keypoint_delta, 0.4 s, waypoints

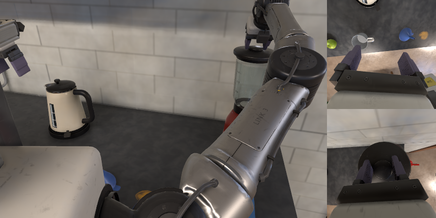R 324 227 863, 8 80 59, 99 0 -14, 50. L -463 272 720, 18 98 13, 88 -10 -46, 94. Base. Camera 1550, 0 50 87, 100 0 0

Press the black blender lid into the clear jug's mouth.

R513514513512500499492499502 L500500500 B500500500
